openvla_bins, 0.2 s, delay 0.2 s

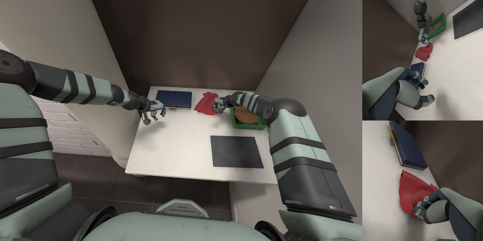R 214 -65 833, -1 58 81, -41 -74 53, 0, tips 14 35 104, 20 40 105, 5 37 104, -8 36 47. L -108 -20 682, 0 57 82, -71 58 -40, 24, tips 13 -21 104, 20 -58 106, 5 -58 106, -8 -33 56. Base. Head 5 54. Camera 670, 0 -58 -82

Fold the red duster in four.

126 132 125 128 129 129 0 128 128 128 128 128 128 128 128 128 128 128 128 128 128 128 128 128 128 77 128 128 128 128 128 128 128 128 128 128 128 128 128 128 128 128 128
